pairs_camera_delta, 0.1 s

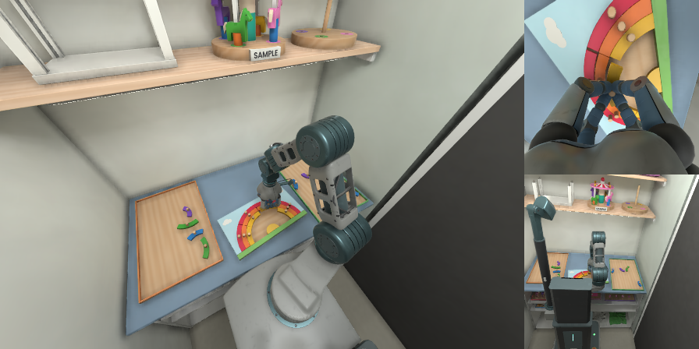R 32 142 848, 0 69 73, -53 62 -58, 7, tips 0 -11 157, 13 0 157, 0 15 158, -13 0 157. Base. Camera 789, 0 -69 -73

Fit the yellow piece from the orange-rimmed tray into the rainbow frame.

position x=+0 y=+2 z=+2 grip=-7 thumb thumb_x=+0 thumb_y=+10 thumb_z=-5 index index_x=-14 index_y=+0 index_z=-8 middle middle_x=-1 middle_y=-17 middle_z=-10 ring ring_x=+16 ring_y=+0 ring_z=-9 | base forward=+0 left=+0 turn_left=+0.0
